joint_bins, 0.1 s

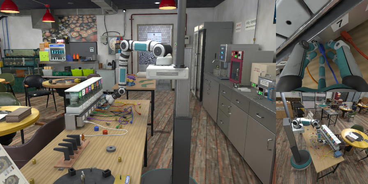R joints 33 77 98 142 49 4, 623 -227 878, 80 3 -60, -60 -3 -80, 34, tips 0 -25 147, 23 -8 147, 15 20 147, -15 20 147, -23 -7 146. Torso joints 919. Base. Camera 51 1639 1418, 12 -97 -21, -99 -12 -1

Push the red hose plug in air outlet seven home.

130 122 134 126 128 129 53 128 128 128 128 128 128 128 128 128 128 128 128 128 128 128 128 128 128 128
